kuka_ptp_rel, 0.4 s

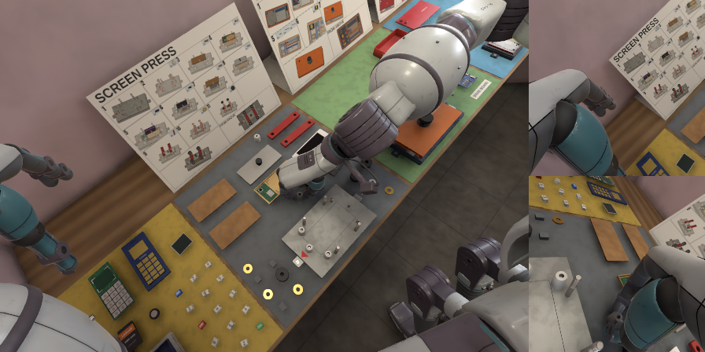R joints 125 -5 -93 106 59 -64 54, 483 399 22, 0 -1 -100, 43 90 -1, 2, tips 21 41 153, 24 74 154, 9 54 86. L joints 41 76 52 91 78 -109 -10, 490 770 326, 0 0 -100, -100 0 0, 119, tips 21 14 152, 30 -130 154, 6 -130 154. Torso joints 276. Camera 238 543 648, 47 -12 -88, -43 -90 -10

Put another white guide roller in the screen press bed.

R: PTP_REL {A1 1.09, A2 -0.08, A3 1.56, A4 0.68, A5 0.85, A6 -2.05, A7 1.50}
R: GRIP(0.0)
R: SET_middle({middle_x 0.1, middle_y 0.3, middle_z -5.0})
L: PTP_REL {A1 0.02, A2 -0.02, A3 0.06, A4 0.04, A5 -0.01, A6 -0.06, A7 0.00}
